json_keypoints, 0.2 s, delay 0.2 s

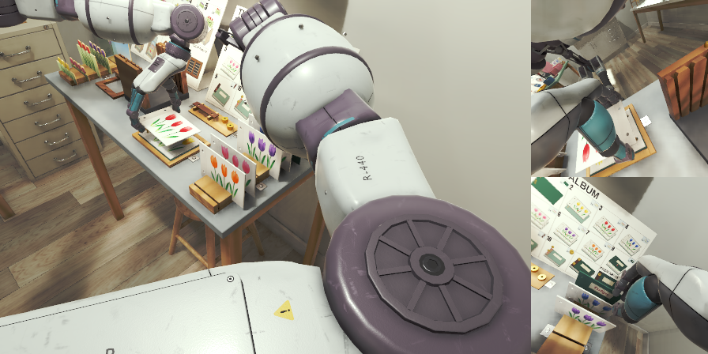R 818 1 162, 0 0 -100, 99 13 0, 13, tips 21 41 153, 34 75 155, 9 75 154. L 639 317 62, -1 0 -100, 99 14 -1, 99, tips 22 0 153, 30 -120 155, 6 -120 154. Base. Camera 369 -446 578, 48 54 -69, 78 -62 6
{"right": {"points": [818.2, 1.0, 282.4, 801.3, -1.0, 162.4, 834.5, 3.4, 162.3], "thumb": [21.3, 41.2, 152.7], "index": [34.1, 75.3, 154.6], "middle": [8.8, 75.0, 154.1]}, "left": {"points": [640.7, 316.4, 181.5, 697.9, 324.7, 60.7, 579.8, 308.6, 62.4], "thumb": [21.5, -0.5, 153.2], "index": [29.7, -120.1, 154.6], "middle": [5.7, -119.9, 154.3]}, "base": [0.0, 0.0, 0.000]}

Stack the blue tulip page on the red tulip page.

{"right": {"points": [819.0, -2.8, 267.4, 804.5, -3.9, 147.1, 837.6, 0.5, 147.7], "thumb": [21.3, 41.3, 152.7], "middle": [8.7, 74.6, 154.1]}, "left": {"points": [640.6, 316.7, 181.6, 690.8, 324.2, 61.0, 587.5, 310.1, 62.2], "thumb": [21.8, -13.5, 154.2], "index": [30.5, -112.2, 155.6], "middle": [5.8, -116.6, 154.4]}, "base": [0.1, 0.0, 0.000]}
